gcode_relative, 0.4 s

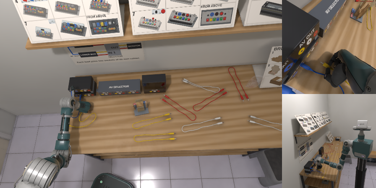R 296 -574 28, 47 -2 -88, -82 -38 -43, 1, tips 19 34 106, 19 56 108, 6 45 63, -10 43 56, -22 42 51. Base. Camera -384 -316 1276, 24 -35 -91, -92 -37 -10

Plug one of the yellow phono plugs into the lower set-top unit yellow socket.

G91 G1 X10.6 Y-30.0 Z-6.6 A-0.4 B-0.2 C0.6 S0.0
M100 (thumb) -0.7 0.1 -0.6
M100 (index) -0.1 -0.8 -0.3
